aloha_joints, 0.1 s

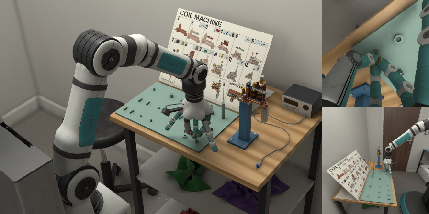R joints 0 18 110 0 51 -6, 551 -1 39, 1 0 -100, 99 11 1, 1, tips 0 -8 145, 97 -31 142, 6 7 147, -5 7 147, -99 -32 140. Torso joints 529. Base. Camera -444 -944 1162, 54 60 -59, 71 -70 -6
[0.003, 0.316, 1.923, -0.002, 0.895, -0.109, 0.01, 0.000, -0.008, 0.145, 0.097, -0.031, 0.142, 0.006, 0.007, 0.147, -0.005, 0.007, 0.147, -0.099, -0.032, 0.140, 0.529, 0.000, 0.000, 0.000]

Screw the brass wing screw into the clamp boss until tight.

[0.002, 0.316, 1.919, -0.002, 0.901, -0.108, 0.00, 0.000, 0.004, 0.138, 0.096, -0.031, 0.142, -0.001, -0.003, 0.140, 0.001, -0.002, 0.140, -0.100, -0.032, 0.140, 0.529, 0.000, 0.000, 0.000]
